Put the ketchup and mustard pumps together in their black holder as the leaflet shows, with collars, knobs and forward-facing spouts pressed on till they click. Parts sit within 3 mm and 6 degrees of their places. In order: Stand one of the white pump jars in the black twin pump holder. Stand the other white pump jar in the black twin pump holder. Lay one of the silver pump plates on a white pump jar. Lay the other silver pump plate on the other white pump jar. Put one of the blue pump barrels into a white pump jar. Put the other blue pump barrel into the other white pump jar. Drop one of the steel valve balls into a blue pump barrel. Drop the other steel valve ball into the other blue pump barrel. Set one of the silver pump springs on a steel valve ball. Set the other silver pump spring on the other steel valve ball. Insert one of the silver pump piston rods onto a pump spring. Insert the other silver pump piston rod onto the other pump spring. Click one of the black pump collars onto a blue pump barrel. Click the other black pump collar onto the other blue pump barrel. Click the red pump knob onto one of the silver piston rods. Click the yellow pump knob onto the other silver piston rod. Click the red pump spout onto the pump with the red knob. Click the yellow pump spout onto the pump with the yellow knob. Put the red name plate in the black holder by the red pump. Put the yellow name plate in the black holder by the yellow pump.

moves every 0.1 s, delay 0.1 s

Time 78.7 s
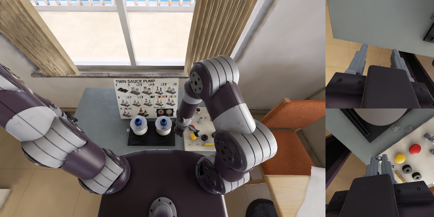C558 R522684319500600500549500587012e530560304 L384670315500600500600500502054e414554292 E500558

R450482513500525501500
R447491514500526501500
R446497514500527501500
R446498514500527502500
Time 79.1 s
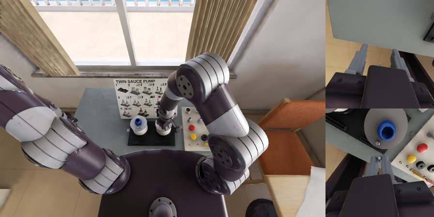C558 R505676324501600501573499569012e520557300 L384670315500600500600500503054e414555292 E500558

R446499514501527502500
R446500514501527501500
R447502513500526501500
R451503512500525502500
